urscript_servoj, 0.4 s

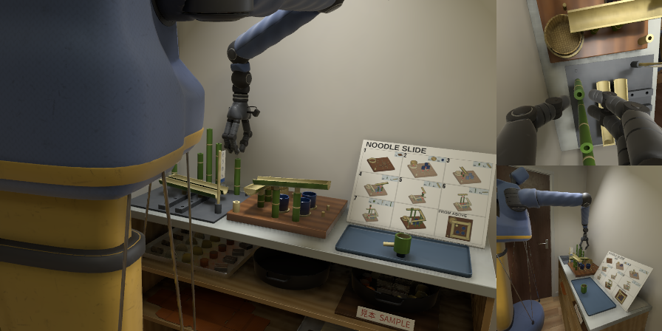R joints 99 20 -120 85 -64 13 -3, 843 -87 996, -4 1 -100, -92 38 4, 30, tips 0 -27 177, 15 26 178, -15 26 178. Torso joints 868. Base. Camera -751 -500 1341, 94 22 -24, 23 -97 3
servoj([1.7230, 0.3482, -2.0976, 1.4786, -1.1152, 0.2215, -0.0452])
rq_move(204)
set_thumb([0.000, -0.027, 0.177])
set_index([0.015, 0.026, 0.178])
set_middle([-0.015, 0.026, 0.178])
set_torso([0.868])
set_base([0.000, 0.000, 0.0000])

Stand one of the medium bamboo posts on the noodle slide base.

servoj([1.7128, 0.3499, -2.0985, 1.4788, -1.1056, 0.2075, -0.0455])
set_base([0.000, 0.000, 0.0003])
